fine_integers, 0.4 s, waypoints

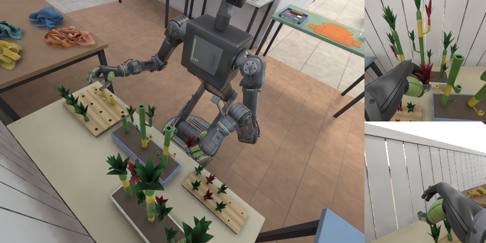R 521 -301 264, 89 22 -39, 44 -66 61, 37, tips 15 21 124, 24 73 126, 7 73 125, -10 40 66, -21 39 59. L 485 235 287, 31 -50 -81, -93 -34 -15, 5, tips 14 -38 125, 23 -58 125, 7 -57 125, -10 -43 56, -22 -41 51. Base. Camera 801 367 872, -53 -31 -79, -64 76 13
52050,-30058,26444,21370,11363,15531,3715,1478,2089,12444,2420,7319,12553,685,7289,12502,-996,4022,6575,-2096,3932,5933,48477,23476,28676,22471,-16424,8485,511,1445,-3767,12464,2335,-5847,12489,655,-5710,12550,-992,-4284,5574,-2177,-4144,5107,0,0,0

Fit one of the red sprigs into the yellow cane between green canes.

52332,-39584,21231,25801,6063,14044,3781,1456,2043,12442,2418,7408,12555,691,7353,12503,-1002,4015,6550,-2153,3941,5833,48483,23186,27987,22433,-16416,8491,0,1445,-4884,12114,2279,-5502,12417,606,-5069,12258,-1012,-4226,5608,-2141,-4144,5115,18,-63,-5
